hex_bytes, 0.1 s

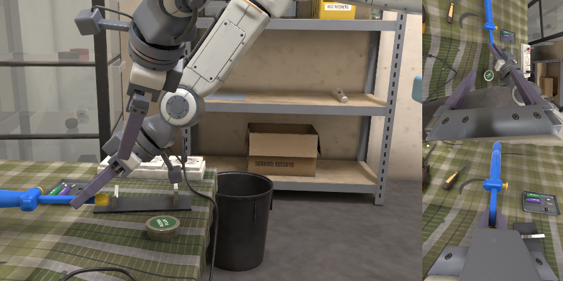R -224 300 711, -74 68 0, 0 0 100, 15. L -116 147 611, -33 79 51, 0 -54 84, 80. Camera 780, 0 26 97, 100 -1 0

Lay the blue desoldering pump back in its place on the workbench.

7B8801843800800800FFF80080080080080080000A
